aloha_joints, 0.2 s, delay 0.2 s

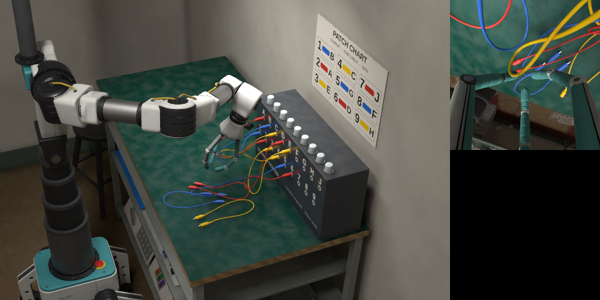R joints 100 45 -110 96 116 -86 148, 503 -226 103, -40 12 -91, -22 -97 -3, 28, tips 0 -20 199, 17 10 199, -18 10 199. Torso joints 365. Base. Camera -79 -1931 1489, 28 76 -59, 94 -35 0
[1.745, 0.780, -1.925, 1.670, 2.031, -1.499, 2.586, 0.16, 0.000, -0.020, 0.199, 0.017, 0.010, 0.199, -0.018, 0.010, 0.199, 0.365, 0.000, 0.000, 0.000]

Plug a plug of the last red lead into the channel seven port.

[1.685, 0.924, -1.969, 1.849, 1.971, -1.201, 2.989, 0.16, 0.000, -0.021, 0.199, 0.017, 0.010, 0.200, -0.018, 0.010, 0.200, 0.364, 0.000, 0.000, 0.000]
